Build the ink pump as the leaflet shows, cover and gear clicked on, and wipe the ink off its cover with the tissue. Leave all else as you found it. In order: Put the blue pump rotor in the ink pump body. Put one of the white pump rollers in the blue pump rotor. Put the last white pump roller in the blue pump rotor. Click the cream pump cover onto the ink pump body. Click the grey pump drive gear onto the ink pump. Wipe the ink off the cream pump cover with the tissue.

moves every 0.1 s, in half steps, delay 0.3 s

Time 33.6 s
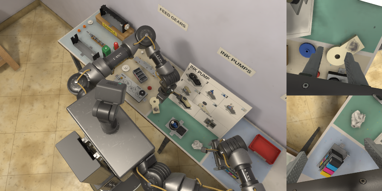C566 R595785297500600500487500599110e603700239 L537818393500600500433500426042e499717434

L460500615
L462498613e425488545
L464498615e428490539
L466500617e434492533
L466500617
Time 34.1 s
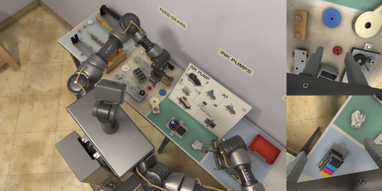C566 R595785297500600500487500599110e603700239 L526818421500600500433500426042e479716448

L468500616e438510528
L470500616e445516524
L468500614e453516519
L470500616
L470500616e471522512
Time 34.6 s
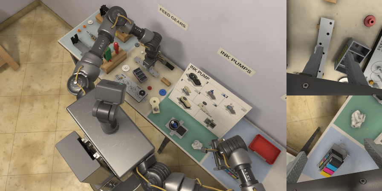C566 R595784297500600500487500599110e603700239 L518818449500600500433500426042e464717455

L470506614
L470516612
L476526594
L484538561
L492536531
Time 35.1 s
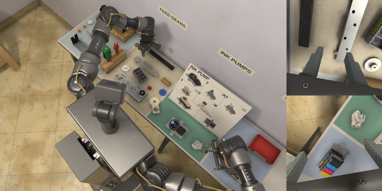C566 R595785297500600500487500599110e603700239 L510818478500600500433500426042e459722458

L497522512
hold
hold
hold
hold
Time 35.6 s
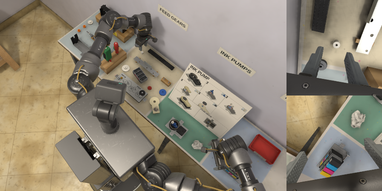C566 R595785297500600500487500599110e603700239 L507825489500600500433500426042e461727457

L498524494
L495546490500500500490
L493556492
L496550496
L498538498
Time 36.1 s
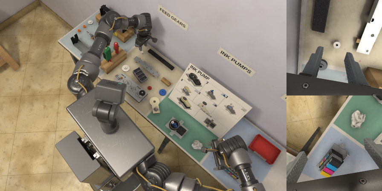C566 R595785297500600500487500599110e603700239 L507828488500600500433500426042e461729457

L500528498
L500514500
hold
hold
L500500500500500500478
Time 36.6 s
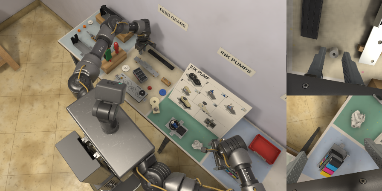C566 R595785297500600500487500599110e603700239 L506838488500600500433500426032e463735457

hold
hold
hold
hold
hold
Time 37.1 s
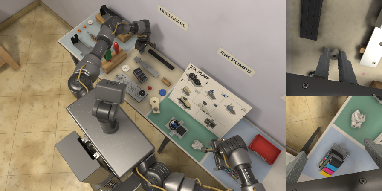C566 R595785297500600500487500599110e603700239 L506838488500600500433500426016e463736456

L500466500
L500432496
L505402484
L510402463
L524420434
L534450407
L539476391
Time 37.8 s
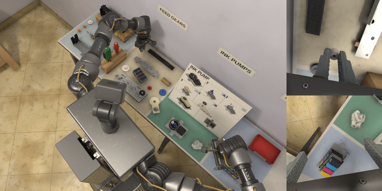C566 R595785297500600500487500599110e603700239 L507825486500600500433501426016e458724458

L540492387
L540498385
L538500385e543498485
L540500385e547494483
L540500385
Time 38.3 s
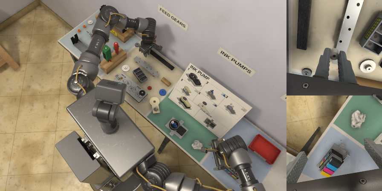C566 R595785297500600500487500599110e603700239 L515816462500600501433501426016e461719457

L542500385
L540500385
L540500387
L540500385
L540500385
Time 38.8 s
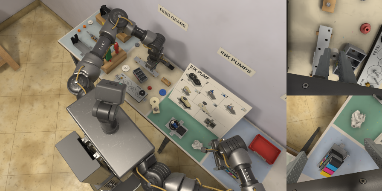C566 R595785297500600500487500599110e603700239 L525816434500600501433500426016e475719451

L542500383
L542500385e580502436
L542500387
L543500389
L543500389
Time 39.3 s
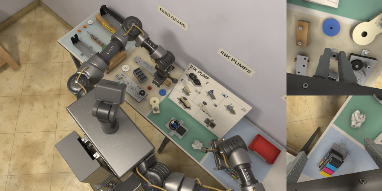C566 R595785297500600500487500599110e603700239 L536816406500600501433500426016e494721438

L545498389
L546500387e567484401
L548500388e563480393
L551502390
L551510392
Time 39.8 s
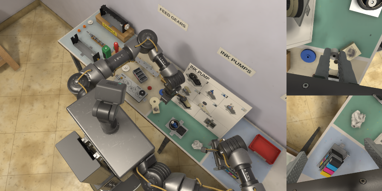C566 R595785297500600500487500599110e603700239 L546816379500600500433500426016e512722418

L545522403
L533536430
L519542459e517544459
L507532483
hold
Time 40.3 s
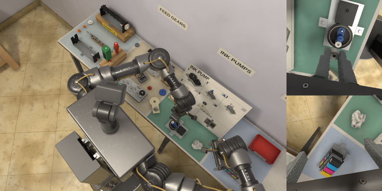C566 R595785297500600500487500599110e603700239 L558819353499600500433500426016e524724394

L500502502
hold
hold
L500508500
L498518502
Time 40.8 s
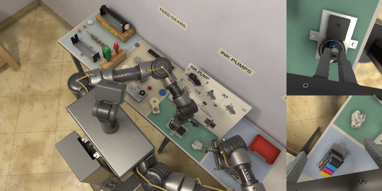C566 R595785297500600500487500599110e603700239 L560824350500600500433500426016e525729391

L498522502
L500520502
L500518500
L500520500
L500520500
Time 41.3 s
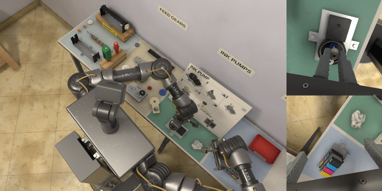C566 R595785297500600500487500599110e603700239 L560827350500600500433500426016e525731391

L500518500
L498518500
L498518500
L498512500
hold
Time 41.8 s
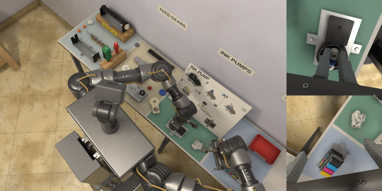C566 R595785297500600500487500599110e603700239 L560832350500600500433500426016e525735390

hold
hold
L500502502500500500511
hold
hold
hold
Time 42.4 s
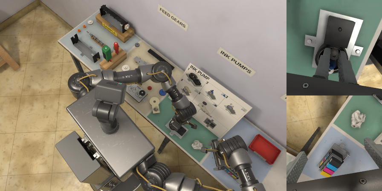C566 R595785297500600500487500599110e603700239 L560834350500600500433500426016e525736390

L498498500
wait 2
L500500500
L500482500
L500452500
L495422510500500500515
L484408529
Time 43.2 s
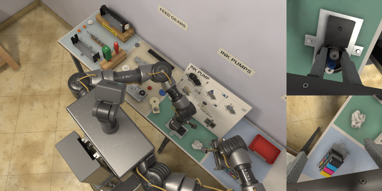C566 R595785297500600500487500599110e603700239 L560834350500600500433500426027e525735390

R489504513500506500460 L470416558
R474512536500518500500 L458442583
R456522559500530498500 L449470602
R443528578500538500500 L445488610
R436532585500544500500 L446496612500498500500
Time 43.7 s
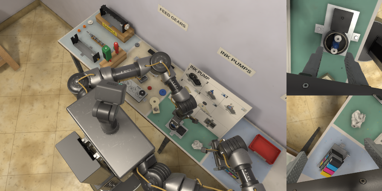C566 R594785298500600500490500600109e604699242 L556815357501600501433501426042e520721403

R432532587500546500500e509494636 L448500612500496500500
R432532585500546500500e499496638 L449500610500496502500
R432532587502546500500e493502635 L451500610500494502500
R434532587502546502500e485510629 L451500610500494500500
R434534585502546502500e479518626 L452500612500494500500
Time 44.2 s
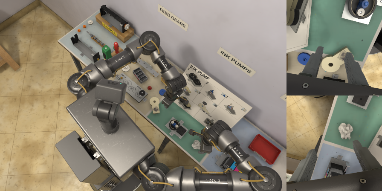C566 R580792317501600500524500597070e607698273 L544813383501600500434501425042e505719428

R436534585500546500500 L453500611500494500500
R434534585500546500500 L453500611500494500500
R434532587502546500500 L453500611500494500500
R434532585502546500500 L454500613500494500500e423490543
R434534585500544500500 L453500611502494502500e426490537
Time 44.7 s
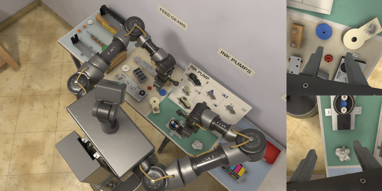C566 R563801338500600500559500581070e601702304 L532813410501600500438500421042e485718445

R434534585500544500500 L455498611502492500500
R434534585502546500500 L455498609500492500500
R434532585502546500500 L455500609500492500500
R436534585502544500500e433536577 L459500597
R437536580500542500500e431534571 L469500576502496500500
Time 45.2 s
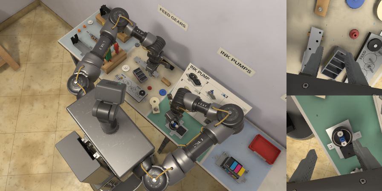C566 R547809359500600500585500553070e588711329 L520813438501600500443500418042e466717455

R447534570502538500500 L479498550
R460534553502528500500 L492498523
R476524532502518500500 L498498506
R491512513
L502500498500498500500
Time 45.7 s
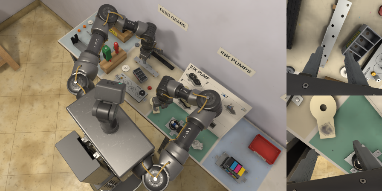C566 R532818378500600500598500520070e572720345 L512813457501600500446500416042e457717458

hold
hold
R496524502
R492548505500500500488
R492562503
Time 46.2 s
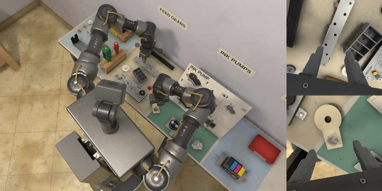C566 R530820381500600500599500514070e570722346 L512813457501600500446500416042e457717458

R498558502
R500554500
R500548500
R500540500
R500528500
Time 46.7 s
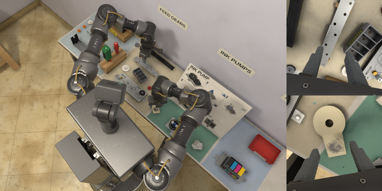C566 R529832381500600500599500514058e568732348 L512813457501600500446500416042e457717458

R500514500
hold
R500500498
R500500498500500500475
hold
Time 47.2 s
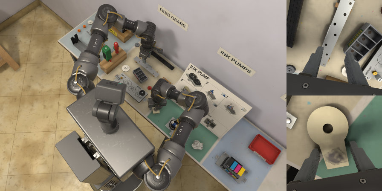C566 R528839381500600500599500514058e567736348 L512813457501600500446500416042e457717458

hold
hold
hold
hold
hold
hold
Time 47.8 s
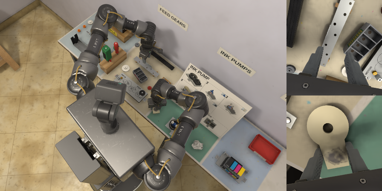C566 R528839381500600500599500514043e567736348 L512813457501600500446500416042e457717458

R500468500
R502436498
R509408489500494500500
R520404473500484500500
R543420451500468500500
R561446430500454500500e564438441
R574472417498444500500e571452431
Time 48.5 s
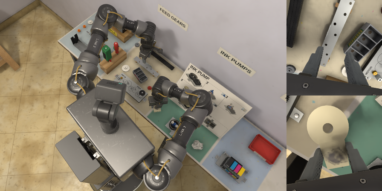C566 R530824379501600501598499519043e572725346 L512813457501600500446500416042e457717458

R576492413498442500500
R574508415498442500500
R569520419500446500500
R552532440500460500500
R531538462500474500500
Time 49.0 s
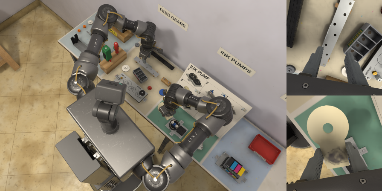C566 R547817360500600501580499559043e588715330 L512813457501600500446500416042e457717458

R515528485
hold
hold
hold
hold
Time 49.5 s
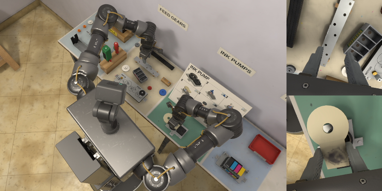C566 R555824352500600501567499575043e595719322 L512813457501600500446500416042e457717458

R523502484
R544504471
R556504464
R550504469e527494452
R533512480
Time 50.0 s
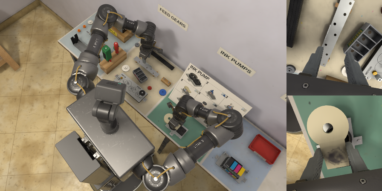C566 R559824350500600501567499574043e598720318 L512813457501600500446500416042e457717458

R512522493
R500530500
R498528500
R500520500
hold
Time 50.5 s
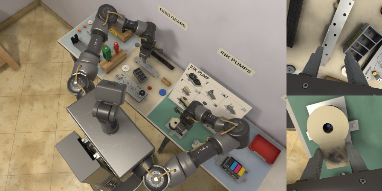C566 R565828345500600501567499574043e601722312 L512813457501600500446501416042e457717458

hold
hold
hold
hold
hold
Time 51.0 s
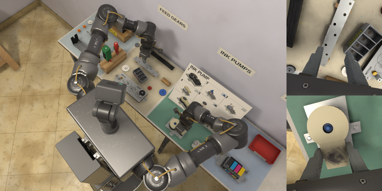C566 R565831345500600501567499574043e601724312 L512813457501600500446501416042e457717458

R500500502
R500506502
R498514502
R498520500
R498524500
R498532500
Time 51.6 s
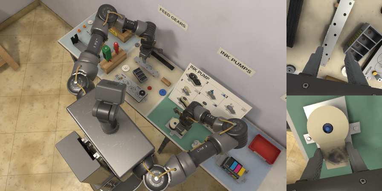C566 R566831346500600501567499574043e601725313 L512813457501600500446500416042e457717458

R498538500
R498540500
hold
hold
hold
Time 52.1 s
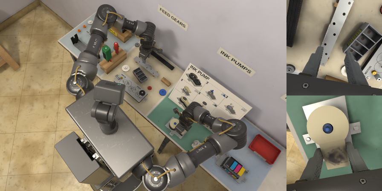C566 R565833345501600501567499574044e601727313 L512813457501600500446501416042e457717458

hold
R498510502
R498498502
R498496502
hold
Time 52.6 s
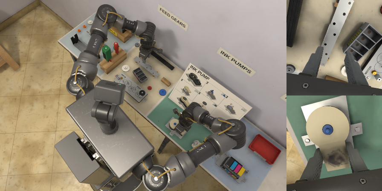C566 R565834346501600501567499574043e601727313 L512813457501600500446501416042e457717458

hold
hold
hold
R498498502 L490504527
R498500502500500502515 L480506556
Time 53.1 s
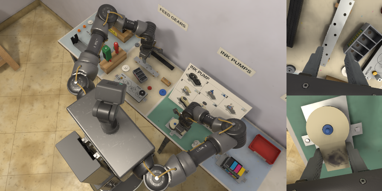C566 R565834346501600500567499574043e601727313 L512813457501600500446500416042e457717458

L472510584
L469512596
L467512604
L465510605
L465512603
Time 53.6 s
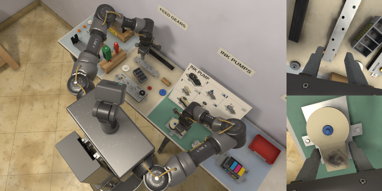C566 R565834346500600500567500574058e601727313 L508814468501600500446500416042e453719459

R500496498 L465514601
R500470500 L469522598
R504440498 L470532590
R513416483e506424472 L480540563
R524412464 L488542535
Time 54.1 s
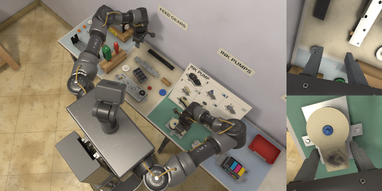C566 R565833346500600500567500574058e601726312 L500817494501600500446500416042e455723459

R540428439 L495528512
R555454420
R564478407
R566492405e531510370
R566498405e523520368
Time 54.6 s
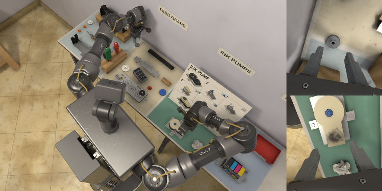C566 R571815338500600501567499574058e606710297 L496825505501600500446500416042e462731457

R566500407e515522367
R566500409e505528369
R562502412e497528374 L500500500
R551502426
R538500447
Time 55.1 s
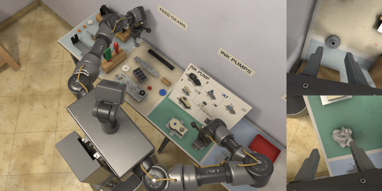C566 R587813315500600501567500574058e611714264 L496825505501600500446500416042e461731457

R522500472
R507500489
hold
hold
hold
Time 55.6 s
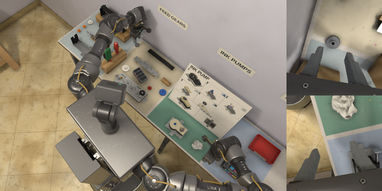C566 R597813301500600501567500574058e610717248 L496825505501600500446501416042e461731457

L502524500
L504546502500500502485
R500500502 L504558502
L504550504
L500538502
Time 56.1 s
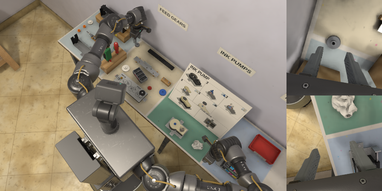C566 R597813301500600500567500574058e610717248 L496828505501600500446500416042e464735456

L500526500
L500512500
hold
L500502500
L500500500500500500480
